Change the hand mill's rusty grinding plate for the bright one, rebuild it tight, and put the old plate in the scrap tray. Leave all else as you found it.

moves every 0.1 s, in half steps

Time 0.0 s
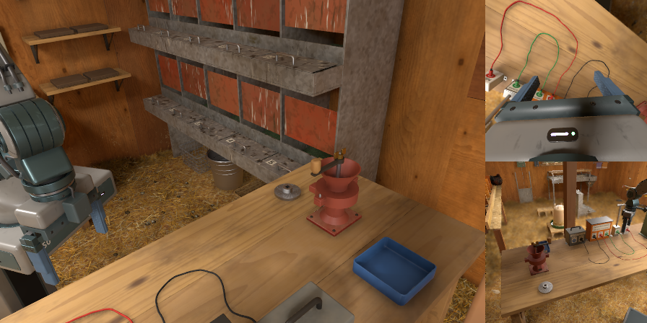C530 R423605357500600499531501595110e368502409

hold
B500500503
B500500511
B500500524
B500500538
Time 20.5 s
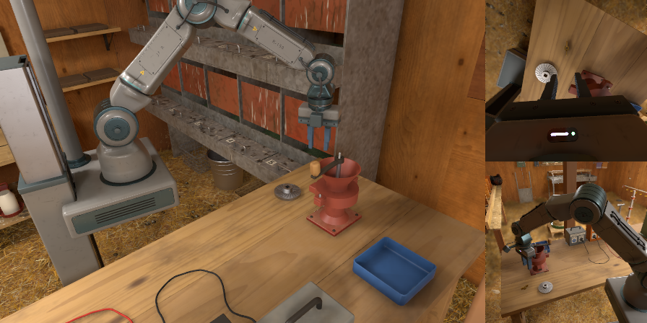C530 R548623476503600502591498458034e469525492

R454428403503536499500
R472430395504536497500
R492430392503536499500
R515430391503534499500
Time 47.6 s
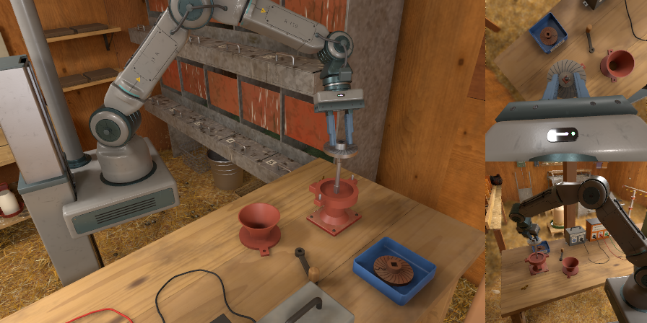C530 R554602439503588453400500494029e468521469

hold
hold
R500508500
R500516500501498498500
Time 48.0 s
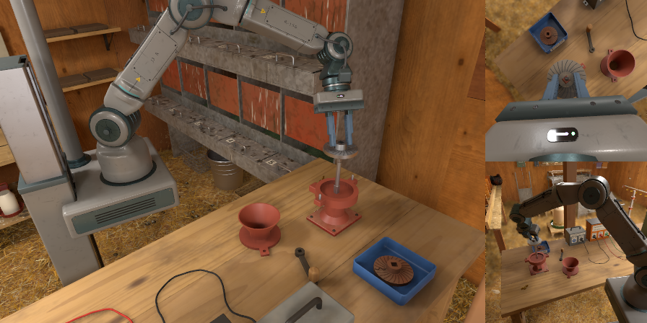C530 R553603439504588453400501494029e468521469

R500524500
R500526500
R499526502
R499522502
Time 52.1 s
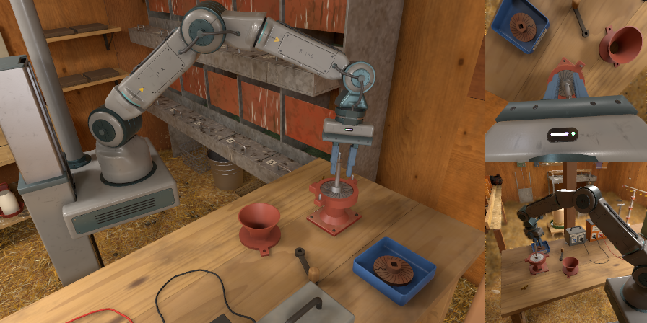C530 R552619428487597482403491521026e477532455

R473538414528534516500
R448544425530536519500
R420546446531538522500
R393544470530538524500
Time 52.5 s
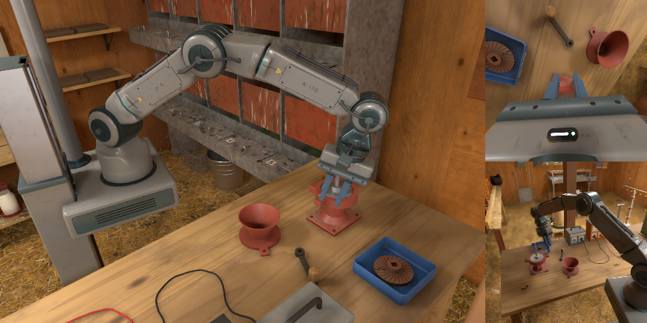C530 R540628415472596508413472541026e479541439

R380540492526538526500
R377536502524534527500
R397536508520526522500
R427536512512516516500
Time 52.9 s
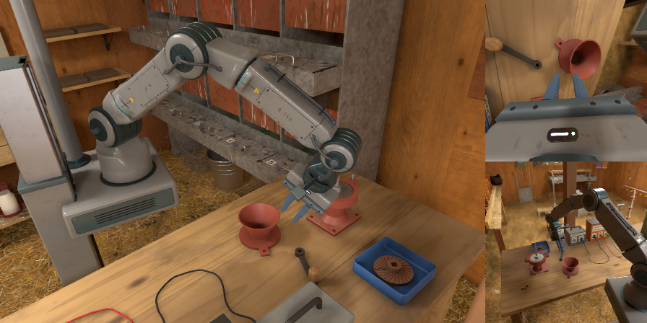C530 R517636415461587530430451552026e472539431

R462528511
R484514507501502503500
hold
hold
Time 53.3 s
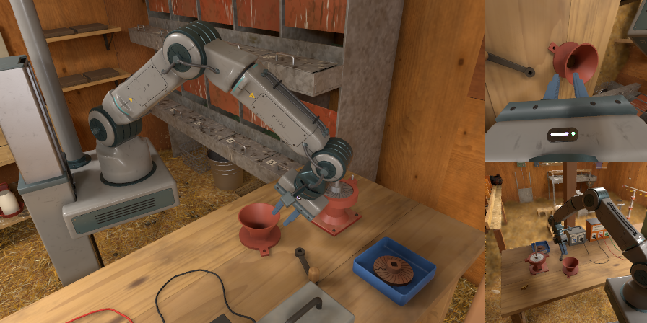C530 R513639416460586531432449553026e471539430

hold
R493516505
R485532510
R480542514
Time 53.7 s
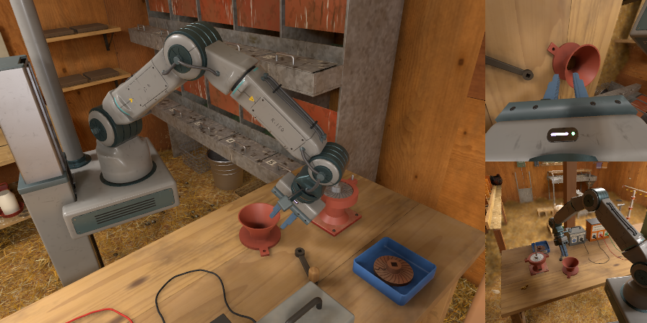C530 R512643418460586531432449553026e472539430

R482540515
R482536515
R486528513
R492516507
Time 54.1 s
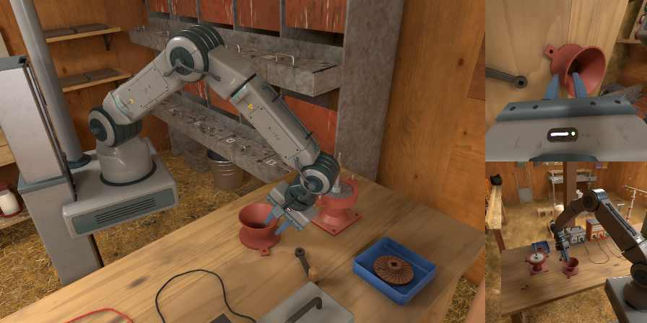C530 R509650420460586531432449553026e472540429

hold
hold
R500500500500500500474
hold
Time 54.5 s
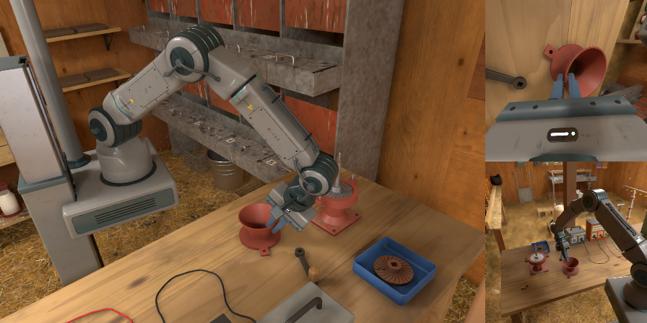C530 R508650420460586531432449553002e472540429

hold
hold
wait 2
R500490500
R500476500
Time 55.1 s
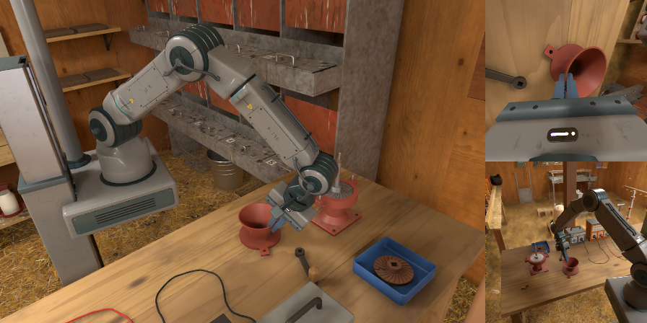C530 R508649420460587531432450553003e472540429

R502442501502508501500
R502410501502516501500
R506384501502528501500
R513374505501538503500
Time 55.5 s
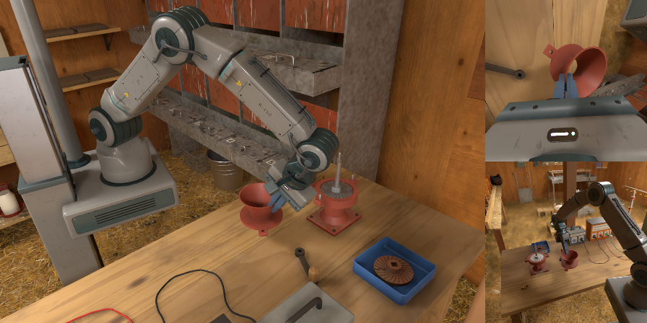C530 R509631421465586536440450562003e466532432

R535378511501544503500
R556388515502546501500
R576398520500546500500
R585406520500546500500
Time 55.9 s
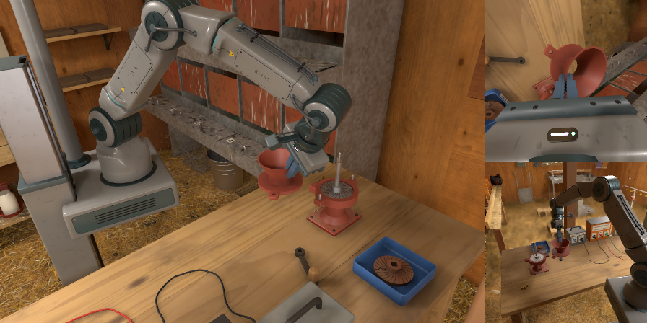C530 R521609424479587545463450579003e462525435

R593410522502544501500
R596416522502544501500
R598418521500544500500
R596424522501544498500
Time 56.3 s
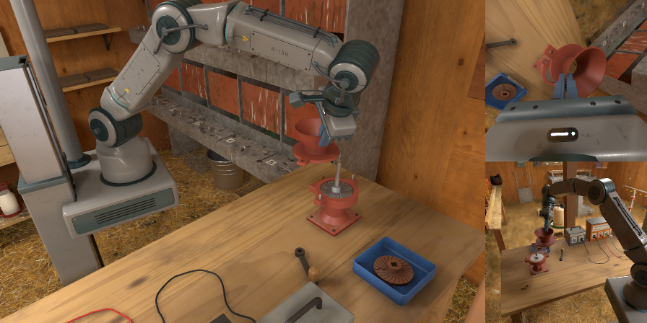C530 R541592428494587549490450586003e466527438

R581444518503540499500
R561472514503536499500
R533516507502526501500
R512554502501516498500
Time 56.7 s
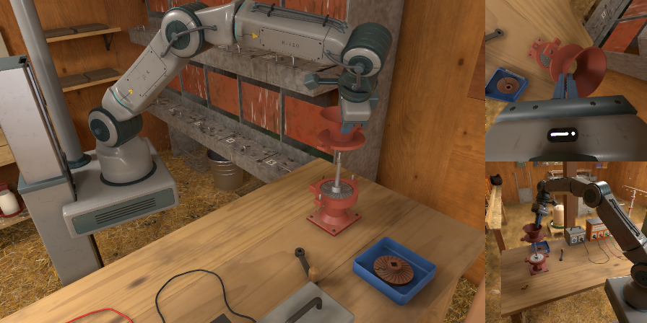C530 R552590431506587550509450586003e470530439

R500582500
R498588499
R498588499
R498586499
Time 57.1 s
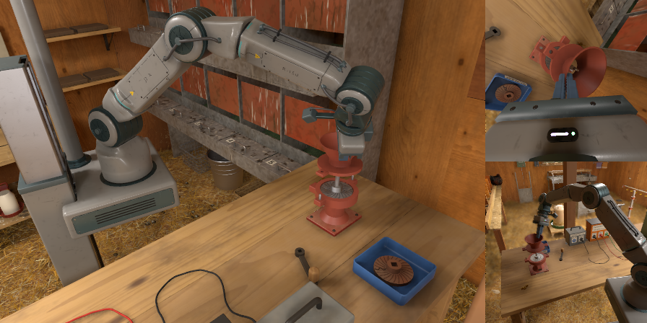C530 R552608430507587549510450586003e471533438

R498568499502500501500
R497546501
R499520502
hold
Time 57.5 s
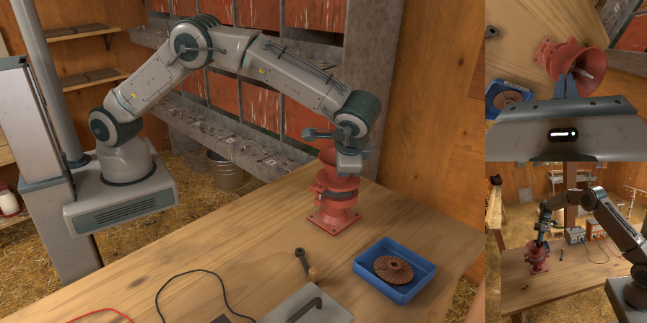C530 R552617430507587549510450586003e473536437

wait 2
R500496500503500499500
R498498499
R498506499
R497512501503502499500
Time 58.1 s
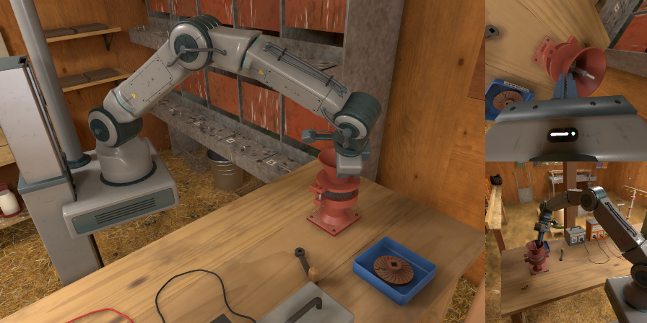C530 R552618430507587550510450586003e473536437

R497518501
R497518501
R500518500
R500516500
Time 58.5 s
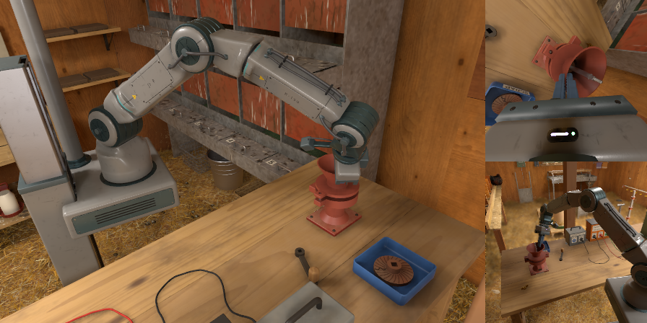C530 R552622431507586550511449586003e474537436

R498514499
R498510499
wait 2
R500498500
hold
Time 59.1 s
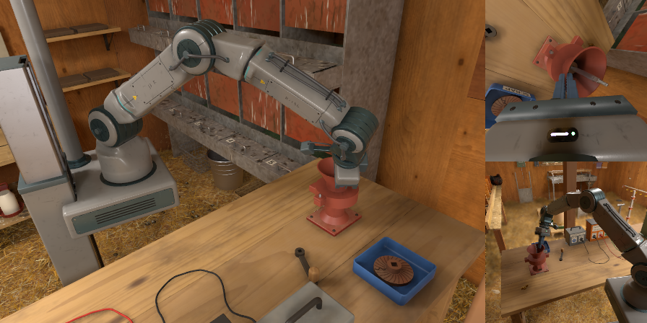C530 R552625430507586550511449586003e475539436

R500500500500500500523
hold
hold
hold
hold
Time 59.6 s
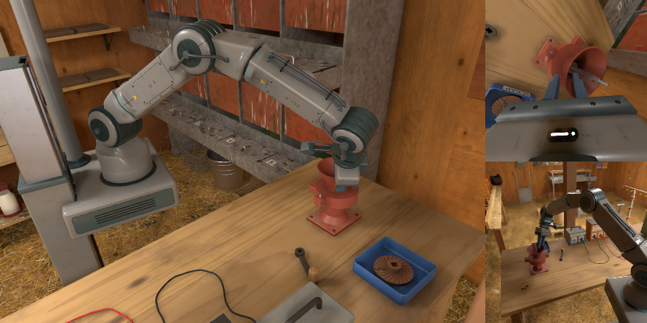C530 R552625430507586550511449586026e475539436

R498490495
R498478487
R497460477
R493454471499502502508
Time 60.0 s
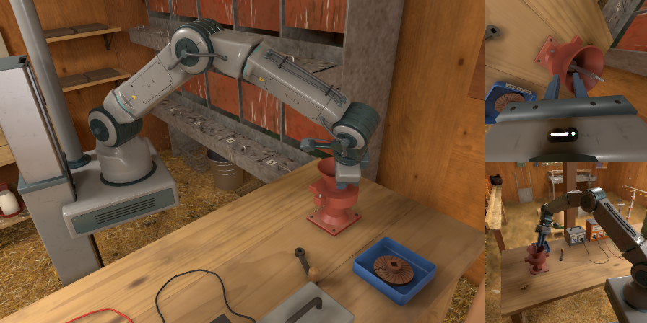C530 R552621428507586550511449586026e474538435

R486464464496510507500
R475486458490522513500
R456516448483542522500
R440540439476558530500
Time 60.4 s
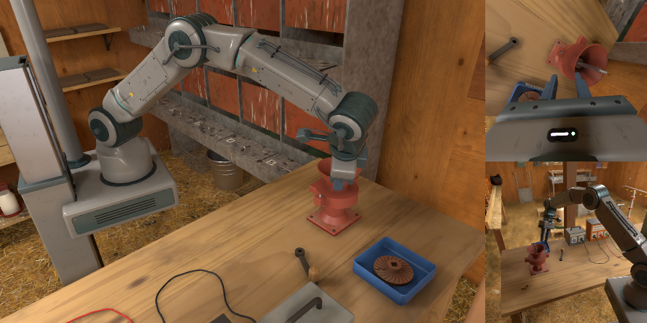C530 R547617419507590543528457586034e471534436

R432554434472570533500
R429560435471574532500
R434564438469576526500
R440568443469576522500
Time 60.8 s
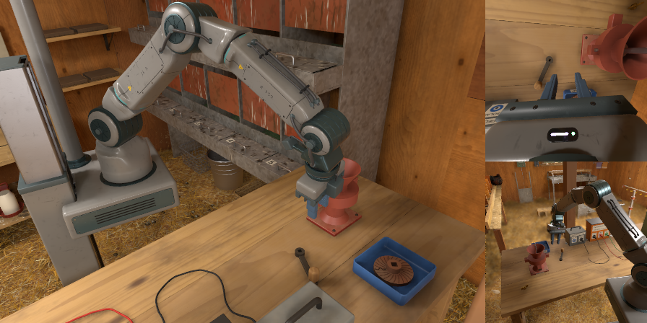C530 R533629406504597522574483564034e470530441

R459572459471572516500
R476574473473564512500
R491574488478548506500
R497566494486530504500
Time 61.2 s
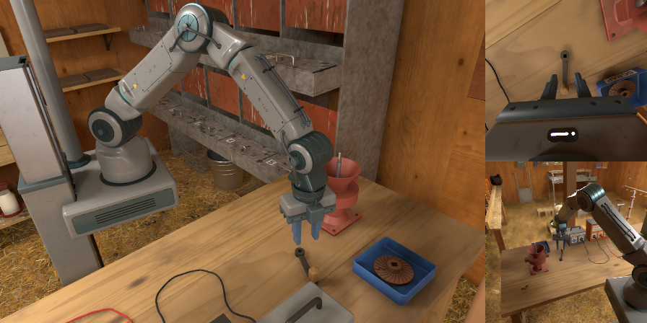C530 R527644400501600503596498527034e476533448

R497540498493514501500
R500514500497504501500
hold
hold
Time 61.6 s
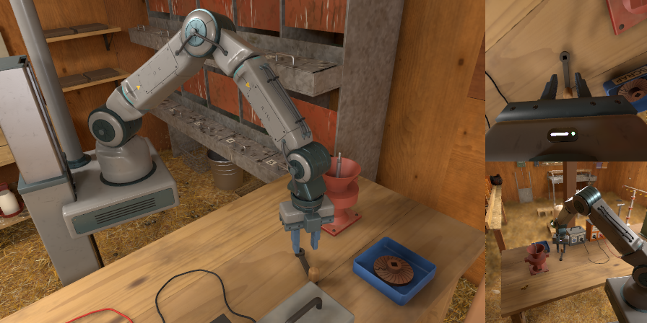C530 R526649400500600500598500521034e478535449

R501526498500500500500
R500550500
R500560500
R500550500
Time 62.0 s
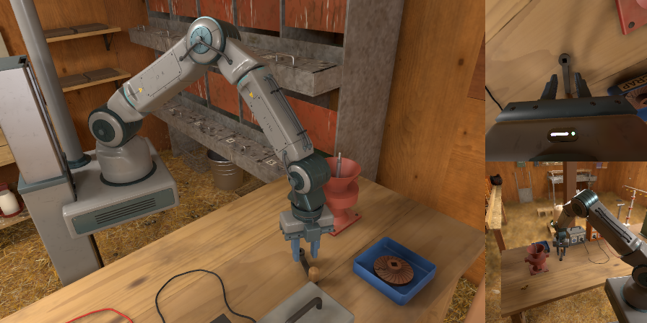C530 R526657400500600500598500521034e481540448

R500530500
hold
hold
R498498499500502500466
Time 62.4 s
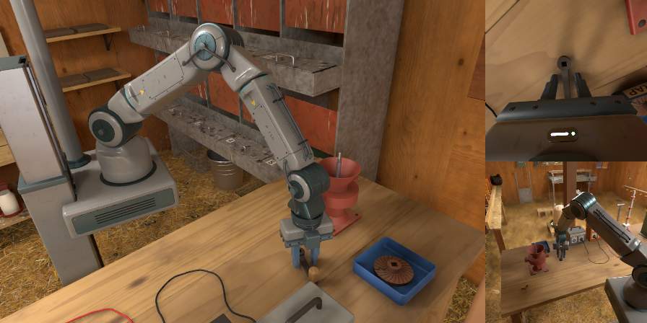C530 R526661400500600500598500521034e482542447

hold
hold
hold
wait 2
R500490500
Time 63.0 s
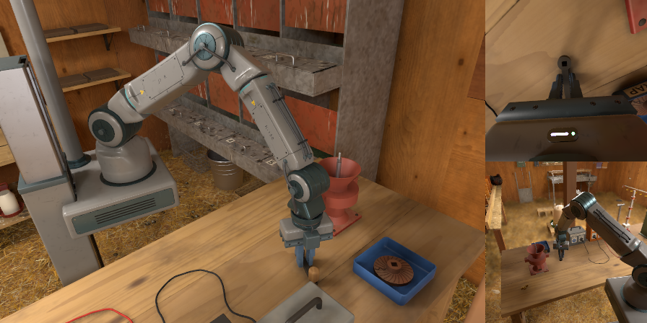C530 R526661399500600500598500520013e482542447

R500476500
R500444500500508500500
R501416503500520500500
R503394506500534500500
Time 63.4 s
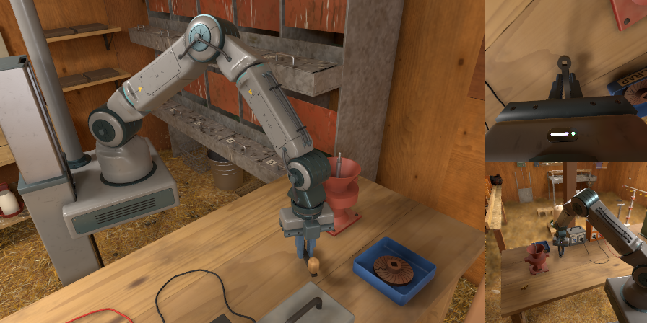C530 R526651399500600500599500514013e479537449

R507388513500544500500
R517390528500552500500
R528396548500554500500
R538408567499554502500
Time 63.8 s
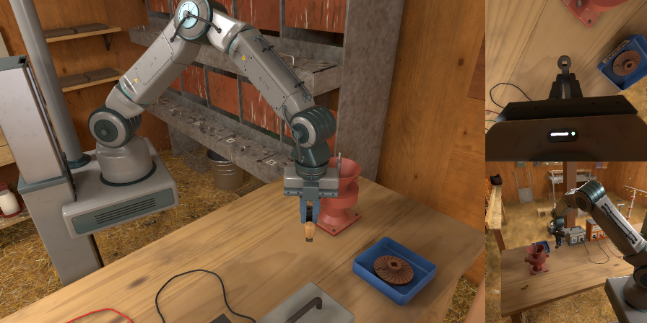C530 R529629405501600500598499480013e474528459

R543416575499554502500
R545422578500554500500
R546422581500554500500
R546426581502552501500
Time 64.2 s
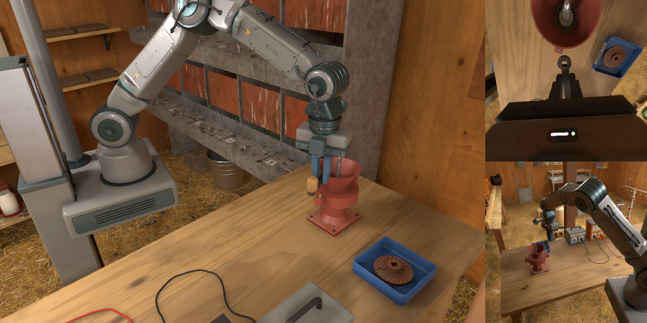C530 R538612421501600499583499445013e472524471

R545430578502548501500
R535450564500540500500
R525474546500530500500
R514510524500516500500
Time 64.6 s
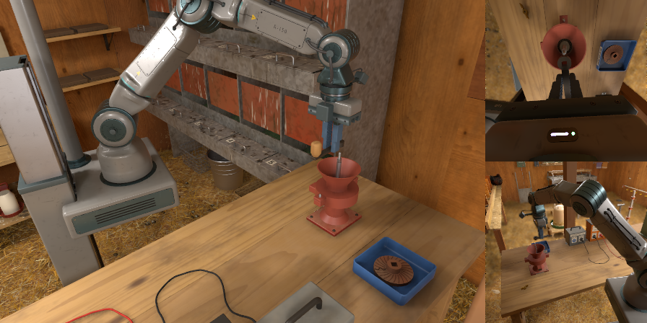C530 R545602433500600499566499425013e472525479

R507532508500506500500
R502528501
hold
hold
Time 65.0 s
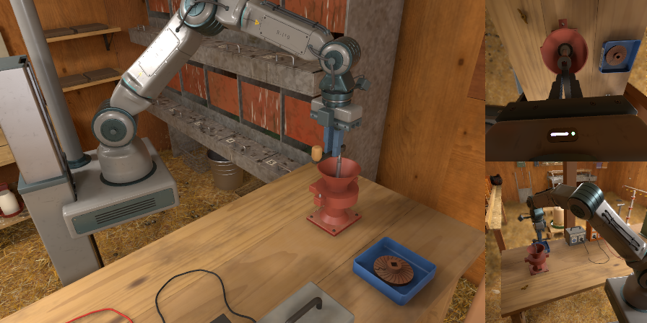C530 R547606435500600499562499422013e473526480

R500500500
R500502500
R500508500
R498514499
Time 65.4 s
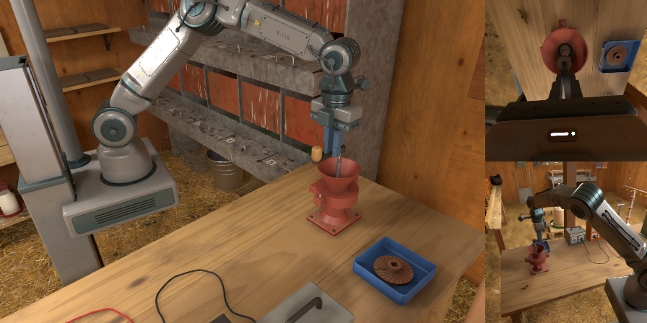C530 R547606435501600499562499422013e473527480

R498518499500502500500
R497518501
R499518502
R502518501
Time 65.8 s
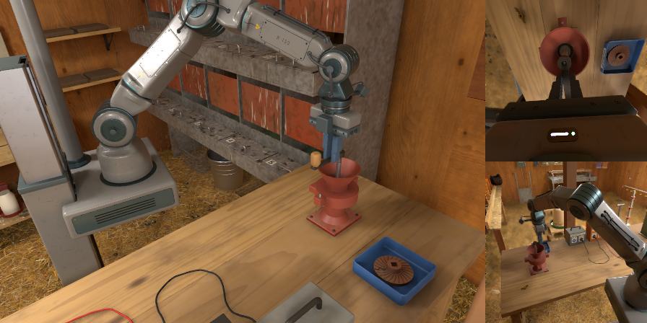C530 R547610435501600500562499421013e474527480

R500516500
R500516500
R500514500
R500512500
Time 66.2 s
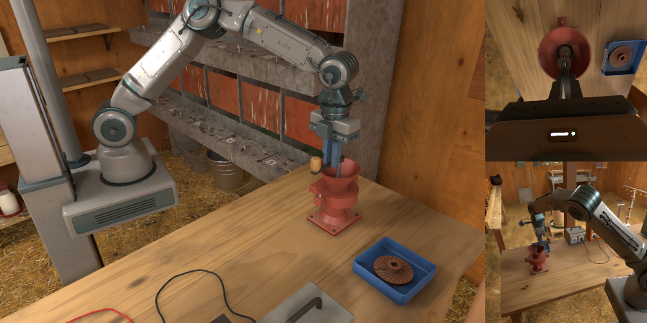C530 R547614435501600499562499421013e475528480

R500508500
hold
hold
R500502500500500500521
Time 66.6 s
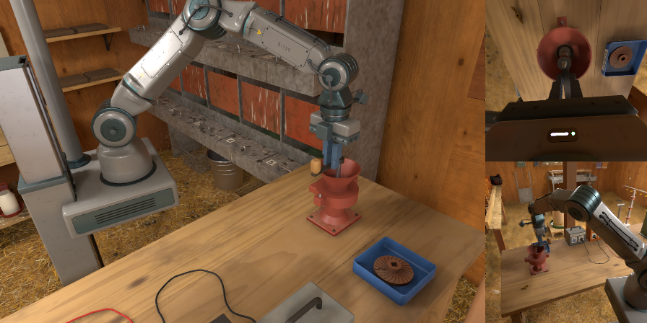C530 R547614435501600500562499421013e475529480

hold
hold
hold
R498492499
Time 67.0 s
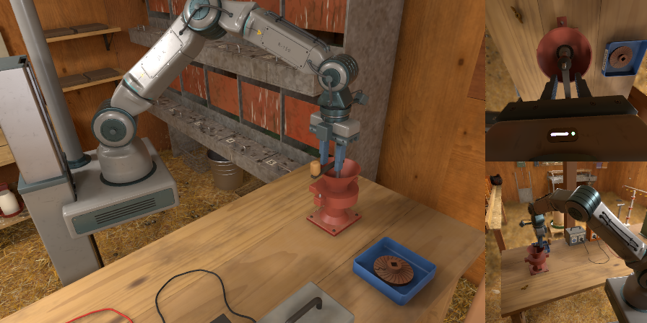C530 R547615435501600500562499421034e475529480

R498482499
R500462500500498500500
R500440500
R497440510500496500500
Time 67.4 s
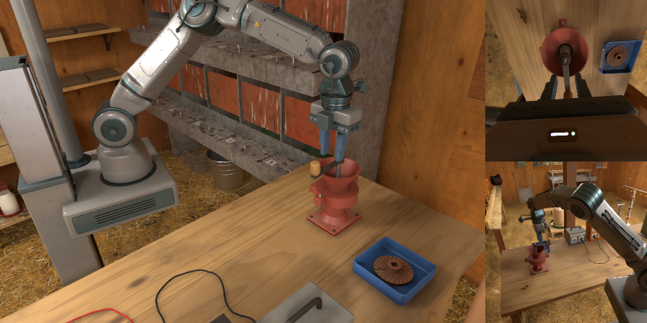C530 R547608435501600500562499422034e473526480

R490460526500494500500
R480488555500492500500
R471510585500490500500
R471524608500486500500
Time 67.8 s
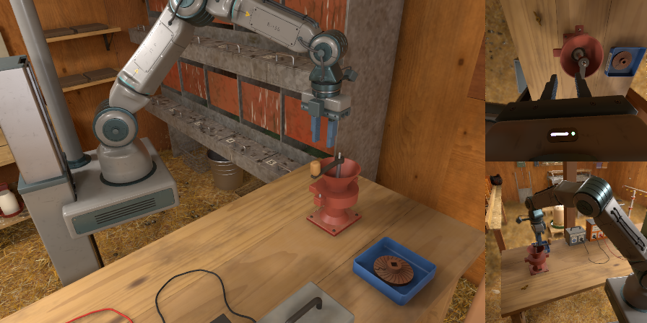C530 R543604445501600500566499425034e467521485

R482532618499486502500
R505534618499486502500
R530534613500486500500
R548544603500486500500
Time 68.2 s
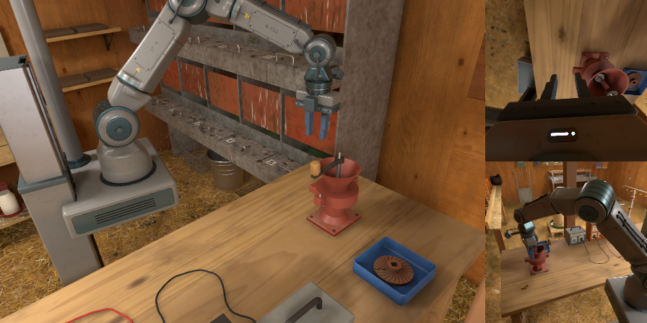C530 R545611471501600499574499433034e464521495

R551564588500486500500
R543586566502486501500
R528606541503486499500
R514618520501486498500
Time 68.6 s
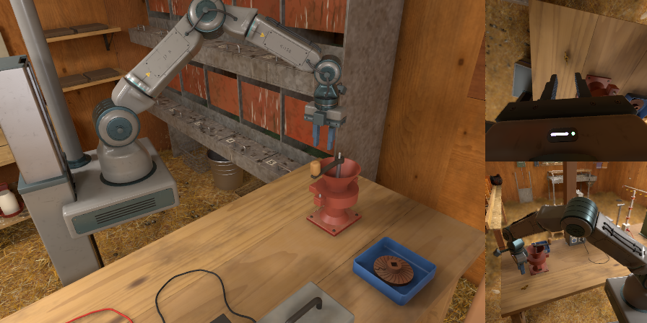C530 R552626483500600500580500440034e473532500

R505626507500486500500
R502614501500488500500
R499594497501492498500
R499560497
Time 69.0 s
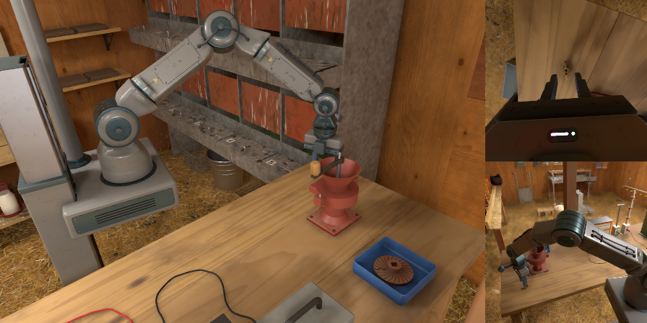C530 R553651484501600500585499447034e481543501

R499528502
hold
hold
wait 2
R500516500
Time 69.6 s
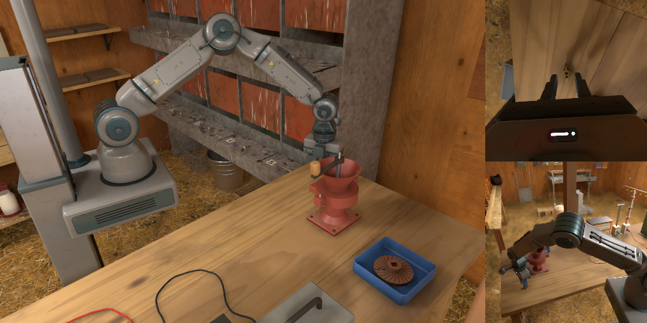C530 R553653484501600500585499447034e482544501

R500532500
R502538501499502502500
R502528501
R502516501
